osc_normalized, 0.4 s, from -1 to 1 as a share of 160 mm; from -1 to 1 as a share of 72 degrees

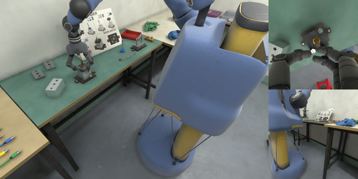R 589 275 892, 1 0 -100, -63 -78 -1, 7, tips 0 -17 159, 15 16 161, -15 8 158. Base. Camera -19 752 1420, 33 -64 -69, -87 -49 4

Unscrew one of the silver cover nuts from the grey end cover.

[0.028, 0.017, -0.001, 0.006, 0.002, -0.608, 0.83, 0.000, 0.000, 0.000, 0.000, -0.006, -0.003, 0.000, 0.025, 0.004, 0.000, 0.000, 0.000]
